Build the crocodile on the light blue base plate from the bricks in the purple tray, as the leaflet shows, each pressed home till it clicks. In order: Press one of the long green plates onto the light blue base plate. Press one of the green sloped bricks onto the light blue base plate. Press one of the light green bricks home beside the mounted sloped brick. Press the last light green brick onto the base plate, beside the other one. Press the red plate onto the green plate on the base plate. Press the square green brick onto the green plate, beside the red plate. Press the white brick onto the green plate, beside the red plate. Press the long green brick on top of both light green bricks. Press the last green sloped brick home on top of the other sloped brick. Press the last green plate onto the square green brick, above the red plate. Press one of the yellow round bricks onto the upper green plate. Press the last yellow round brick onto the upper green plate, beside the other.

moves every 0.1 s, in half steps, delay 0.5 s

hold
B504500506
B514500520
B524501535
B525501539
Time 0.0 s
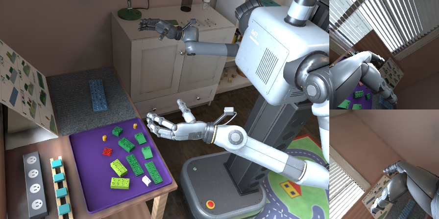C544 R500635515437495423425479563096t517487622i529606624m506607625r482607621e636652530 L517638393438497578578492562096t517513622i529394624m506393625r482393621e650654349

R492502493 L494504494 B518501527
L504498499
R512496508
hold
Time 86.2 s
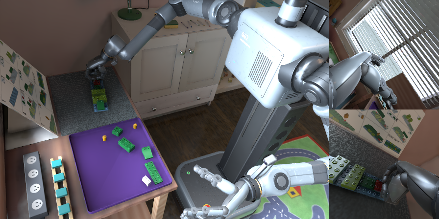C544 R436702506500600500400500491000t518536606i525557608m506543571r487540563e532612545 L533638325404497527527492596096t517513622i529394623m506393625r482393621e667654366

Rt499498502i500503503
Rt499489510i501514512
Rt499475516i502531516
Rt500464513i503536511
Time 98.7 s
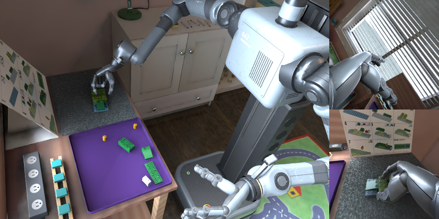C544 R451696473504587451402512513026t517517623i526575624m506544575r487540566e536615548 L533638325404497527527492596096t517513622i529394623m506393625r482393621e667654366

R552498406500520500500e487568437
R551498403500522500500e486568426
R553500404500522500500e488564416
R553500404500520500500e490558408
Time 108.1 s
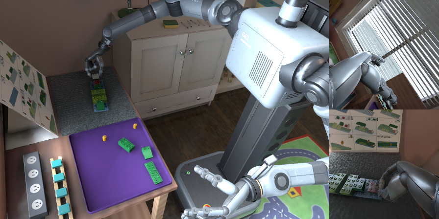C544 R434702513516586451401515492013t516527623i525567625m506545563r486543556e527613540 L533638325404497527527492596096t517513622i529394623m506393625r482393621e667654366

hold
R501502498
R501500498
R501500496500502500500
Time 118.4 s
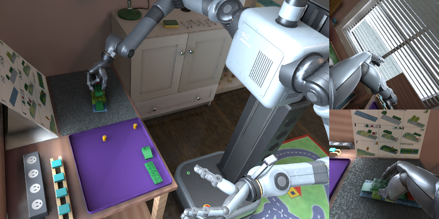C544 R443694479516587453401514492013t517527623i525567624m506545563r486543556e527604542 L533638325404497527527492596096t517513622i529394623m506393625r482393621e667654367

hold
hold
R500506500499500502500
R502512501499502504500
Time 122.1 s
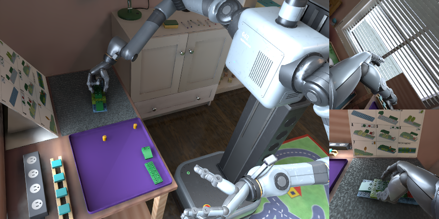C544 R445696478512587452401511494023t516519623i526574625m506544574r487540566e529606544 L533638325404497527527492596096t517513622i529394623m506393625r482393621e667654366

R561496417504496501500
R563498418504496501500
R563500418504496499500
R562500419504496499500
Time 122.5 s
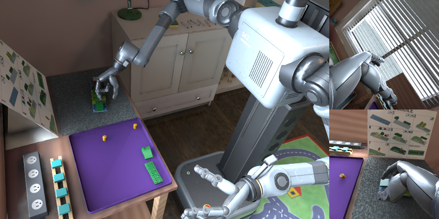C544 R459692461512589456401510492023t516519623i526574625m506543575r487540566e533610546 L533638325404497527527492596096t517513622i529394623m506393625r482393621e667654366

R562502419504494501500e482542465
R563504418504494501500
R562508419504496501500
R562510419504496501500
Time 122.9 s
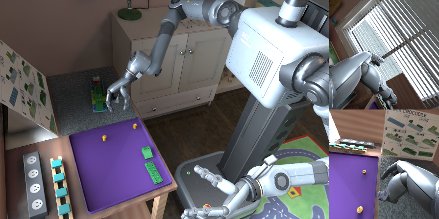C544 R473692443512590459401509490023t516519623i526574625m506543575r487540566e532617543 L533638325404497527527492596096t517513622i529394623m506393625r482393621e667654366

R562512421506496502500e485550436
R556516426506496502500e485544436
R548520436504496501500e492540441
R533524458e499530458
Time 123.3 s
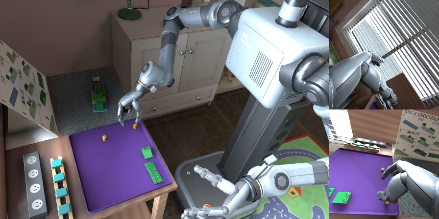C544 R487692426513592463401509487023t516519623i526574625m506543575r487540566e528628535 L533638325404497527527492596096t517513622i529394623m506393625r482393621e667654366

R518524478502498501500
R507518492
hold
R499502502
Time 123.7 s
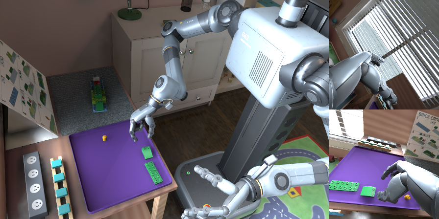C544 R500696410513593466402508484023t516519623i526574625m506543575r487540566e526639522 L533638325404497527527492596096t517513622i529394623m506393625r482393621e667654366

R499502502
hold
R500500500
hold
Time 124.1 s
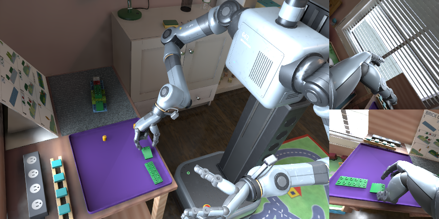C544 R504700405513594468402507483023t516519623i526574625m506543575r487540566e526644515 L533638325404497527527492596096t517513622i529394623m506393625r482393621e667654366

R498506499
R498516499503502499500
R499522502
R499524502500500500500
R500520500
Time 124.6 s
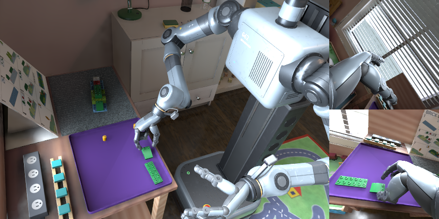C544 R504700405513594468402507483023t516519623i526574625m506543575r487540566e526644516 L533638325404497527527492596096t517513622i529394623m506393625r482393621e667654366

R500514500
hold
hold
hold
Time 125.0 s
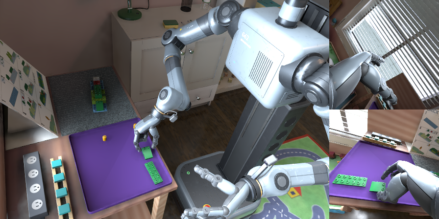C544 R503704405513594469402508484023t516519623i526574625m506543575r487540566e527645515 L533638325404497527527492596096t517513622i529394623m506393625r482393621e667654366

Rt500505500i499496500
Rt500510500i499491500
Rt500511500i499489500
Rt501506499i500494499m500500499
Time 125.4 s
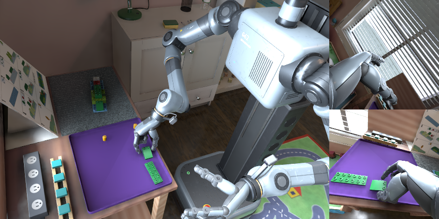C544 R503706405513594468402508483023t516519623i526574625m506543575r487540566e528646515 L533638325404497527527492596096t517513622i529394623m506393625r482393621e667654366

Rt502515496i499485495m500500497r500500497
R500502500t503526490i498475489
Rt504529490i498473489m500500497r500500497
Rt505530489i498472488m500500497r500500497
Rm500500497r500500497
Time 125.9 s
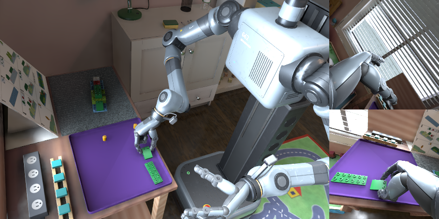C544 R503706405513594468402508483014t516525624i525568625m506543575r487540566e528646515 L533638325404497527527492596096t517513622i529394623m506393625r482393621e667654366

Rm500500497r500500497
Rm500500497r500500497
R500492500
R500476500t508529489m500500497r500501497
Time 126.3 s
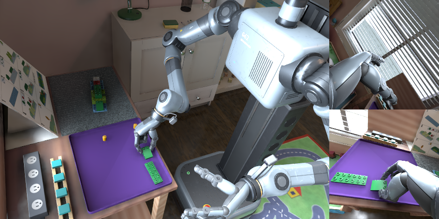C544 R503706405513594468402508483012t514527623i525567624m506544571r487540563e528646515 L533638325404497527527492596096t517513622i529394623m506393625r482393621e667654366

R491458508e488478511
R477448526500502500500e485464527
R460448546t509529490i498472488m500501498r500501499e488456542
R445456564501504498500e495450555
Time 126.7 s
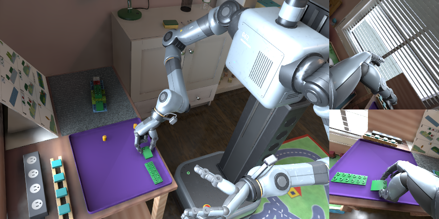C544 R503706405513594468402508484012t513527623i525567624m506544567r487540559e528646515 L533638325404497527527492596096t517513622i529394623m506393625r482393621e667654366

R436466574501504498500e500446557
R431474576500504500500e505444556
R433482575500504500500
R431484576501504498500
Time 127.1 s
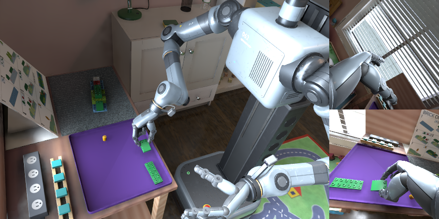C544 R500697409513594468402508484012t514527623i525567624m506544565r487541557e526642518 L533638325404497527527492596096t517513622i529394623m506393625r482393621e667654367

R430486578501504498500
R430490578500504500500
R432494579500504500500e508454526
R432496579500504500500e506456521
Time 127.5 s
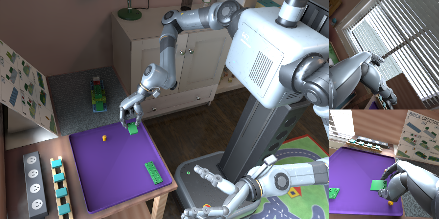C544 R485690425512594468401508488013t515527623i525567624m506545564r487542557e525630530 L533638325404497527528492596096t517513622i529394623m506393625r482393621e667654366

R430500578500506500500
R430502578
R433508577501504498500
R441514571501504498500
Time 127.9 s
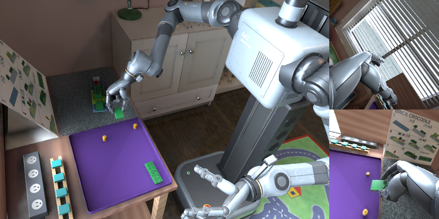C544 R468687444512594468401510491013t515527623i525567624m506545564r487542557e528617540 L533638325404497527527492596096t517513622i529394623m506393625r482393621e667654366

R455520555500504500500
R474526534
R491524516
R498514506
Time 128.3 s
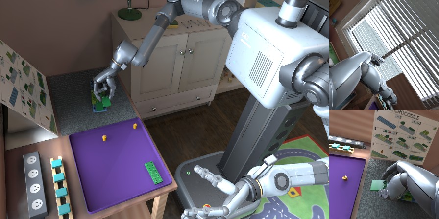C544 R454687459512594467401510493013t515527623i525567624m506545564r486542557e529612542 L533638325404497527527492596096t517513622i529394623m506393625r482393621e667654366

R500506500t509530489r500501500
hold
hold
hold
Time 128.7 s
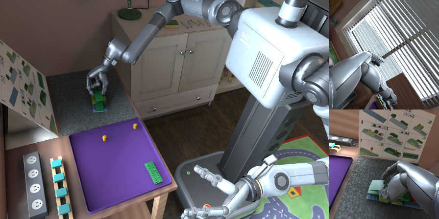C544 R446692469512594467401511495013t515527623i525567624m506545564r486542557e528612542 L533638325404497527527492596096t517513622i529394623m506393625r482393621e667654366

R501508503499508502500
R503518503499514502500
R503520503499510502500
R499516504499504502500
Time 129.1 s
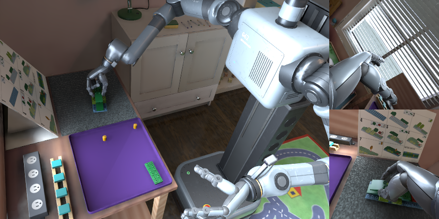C544 R445694469511594467401511496013t517526623i525567624m506545564r486543557e528613542 L533638325404497527527492596096t517513622i529394623m506393625r482393621e667654366

R499512504
R499510504
R499510502
R500510500
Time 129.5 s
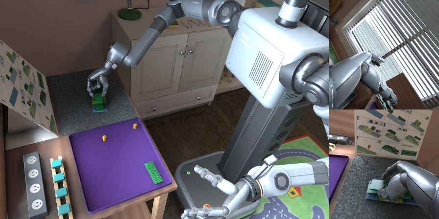C544 R446697470508594466400510502013t517526623i525567624m506545564r486543557e529616542 L533638325404497527527492596096t517513622i529394623m506393625r482393621e667654366

hold
hold
Rt505530489
hold
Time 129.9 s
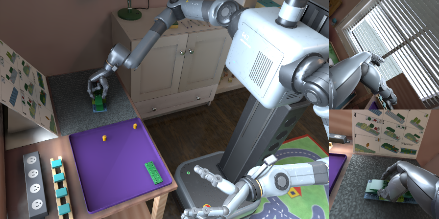C544 R445699470508594466400509502013t517526623i525567624m506545564r486543557e530617542 L533638325404497527527492596096t517513622i529394623m506393625r482393621e667654366

hold
R501502503
R501498503e497490501
R499498504500496500500
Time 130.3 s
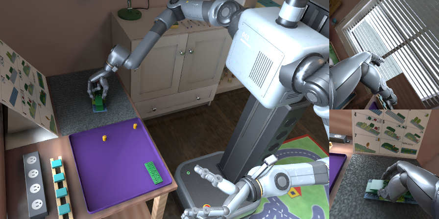C544 R445699470507594466400509502013t517526623i525567624m506545564r486543557e530618541 L533638325404497527527492596096t517513622i529394623m506393625r482393621e667654366

R499498504497490501500
R499498504497490501500
R499500502500494500500
R500504500
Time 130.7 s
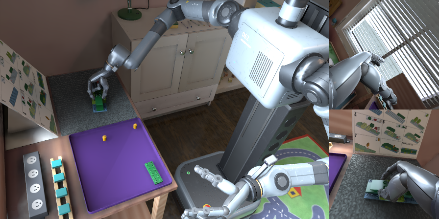C544 R445699470508594466400509502013t516526623i525567624m506545564r486543557e530618541 L533638325404497527527492596096t517513622i529394623m506393625r482393621e667654366

R500506500
hold
hold
R500500500
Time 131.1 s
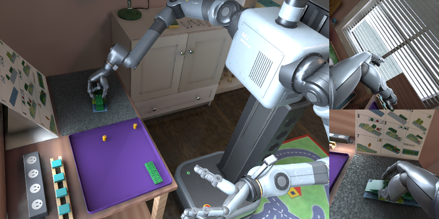C544 R445699471509593465400508497013t516526623i525567624m506545564r486543557e529616542 L533638325404497527527492596096t517513622i529394623m506393625r482393621e667654366

R502498501
R502498501499502502500
R500498500501504503500
R500502500
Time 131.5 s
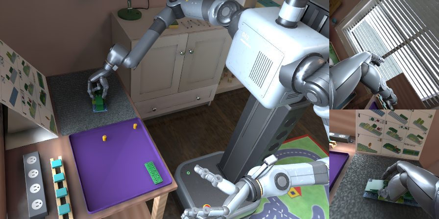C544 R445699471509593466400509496013t516526623i525567624m506545564r486543557e529616541 L533638325404497527527492596096t517513622i529394623m506393625r482393621e667654366

R501506498
R502512501
R502516501
R504520501
R504522501
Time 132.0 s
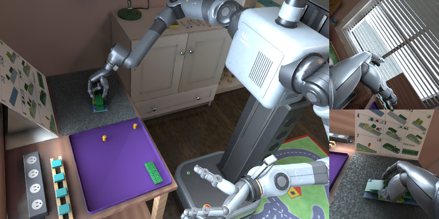C544 R445699471508594466400508498013t516526623i525567624m506545564r486543557e530616542 L533638325404497527527492596096t517513622i529394623m506393625r482393621e667654366

R505526504
R505528504
Rt504529489
hold
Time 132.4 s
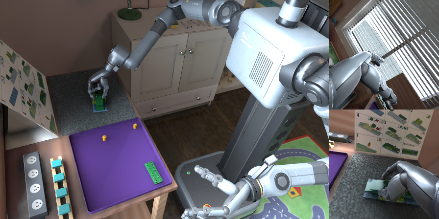C544 R445700471507594466400507498013t516526623i525567624m506545564r486543557e530617542 L534638325404497527527492596096t517513622i529394623m506393625r482393621e667654366

hold
R503514503501500498500t502515496i499485496
R502502501t501500500i500500501
R500500500500500500500t500499500i500501500
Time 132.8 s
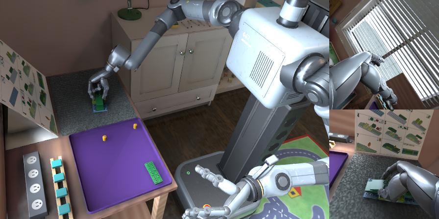C544 R445701471507594465400506498013t516527623i525567624m506545564r486543557e530618541 L534638325404497527527492596096t517513622i529394623m506393625r482393621e667654366

Rt500499500i500501500
Rt500499500i500502499
Rt500498500i500502500
Rt501493500i501505500m500499504r500498504
Rt501494500i500505500m500499507r500497506
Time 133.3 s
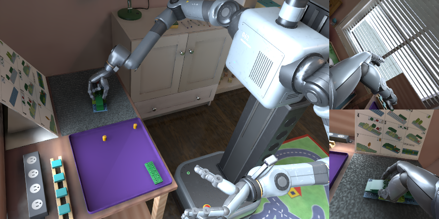C544 R445700471507593465400507498016t516525623i525569625m506545564r486543557e530617542 L533638325404497527527492596096t517513622i529394623m506393625r482393621e667654366

Rt501496500i500503500m500500505r500499505
Rt500497501i500504501m500501503
Rt500489502i501512502m500500502
Rt500480501i502521501m500500503r500500502
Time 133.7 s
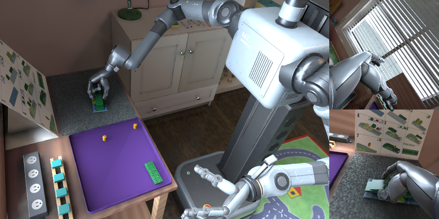C544 R445701471507593465400507498019t516522623i526572625m506544564r486543557e530618542 L533638325404497527527492596096t517513622i529394623m506393625r482393621e667654366

Rt501475499i502522499m500500504r500499503
Rt501479497i502519497m500500504r500499504
hold
hold
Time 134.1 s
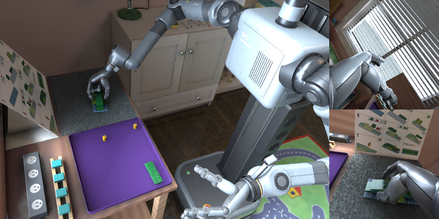C544 R445701471507593465400507498030t516515624i526579626m506544570r487541562e530618542 L533638325404497527527492596096t517513622i529394623m506393625r482393621e667654366

hold
hold
R500482500t499512502i499495502
R504466495t500516500i499489501
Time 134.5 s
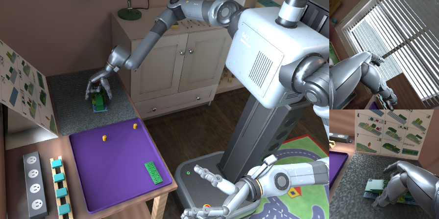C544 R445701471507593465400507498066t517491623i529603624m506544574r487540566e530618542 L533638325404497527527492596096t517513622i529394623m506393625r482393621e667654366

R523464470505498497500t500517496i499489501
R546474444510494495500t500513490i499489499
R558482426512492496500t500513486i499489492e489498490
R563488418510492495500t500510489i499488488e484506484
R565492418510492495500t500504494i499489486
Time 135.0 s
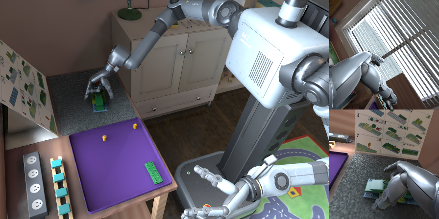C544 R445699471507593465400507498068t517490622i529605624m506544575r487541566e530617542 L533638325404497527527492596096t517513622i529394623m506393625r482393621e667654366

R565494418510490495500t500502497i500495492
R565496416510490495500t500501499i500497495
R565496416511492497500t500502499i500500501
R565498416511492497500t500506499i500496500m500500498r500500499e472530451
